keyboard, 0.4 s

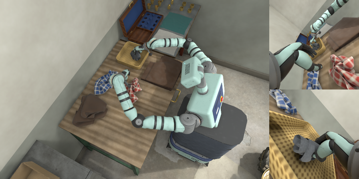R -54 1307 1117, -32 95 5, -93 -33 14, 8, tips 2 25 104, 18 43 105, 3 49 107. L -112 1157 774, 6 98 20, -29 21 -93, 35, tips 13 -15 105, 18 -63 106, 4 -63 106. Base. Camera 2148, -4 86 50, 100 5 0

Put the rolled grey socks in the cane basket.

R> a16 r7 w3 k1 l8 x8 L> x1
